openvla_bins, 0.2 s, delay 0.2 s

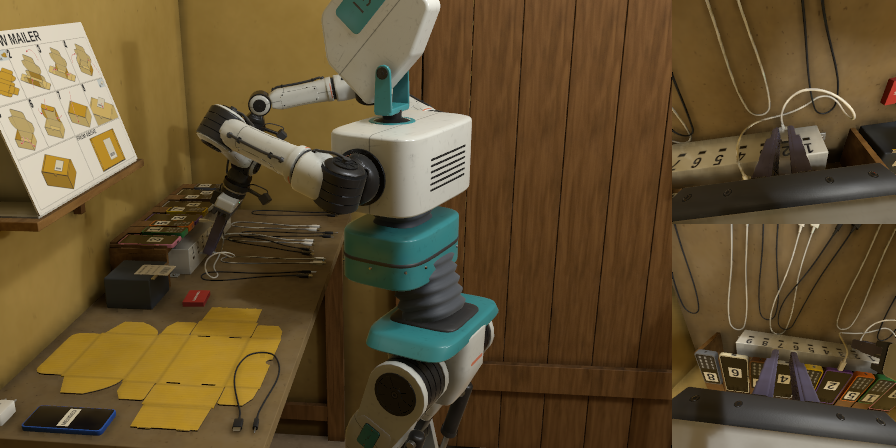R -293 -101 2117, -34 88 33, -13 30 -94, 21. L -331 64 1959, -41 85 33, -12 31 -94, 15. Base. Camera 703, -2 -95 -31

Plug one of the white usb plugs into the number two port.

128 128 128 128 128 128 41 122 128 128 128 127 130 1 128 128 128
